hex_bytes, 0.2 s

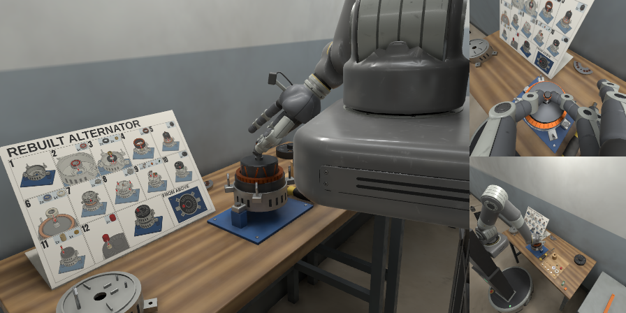R 47 253 836, -70 71 7, 10 0 99, 6, tips 0 -17 175, 30 100 175, 0 12 177, -30 95 176. Base. Camera 433, -2 31 95, 100 7 0

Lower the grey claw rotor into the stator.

77D800880800800800FFF800800800800800800800800800800800800800800800
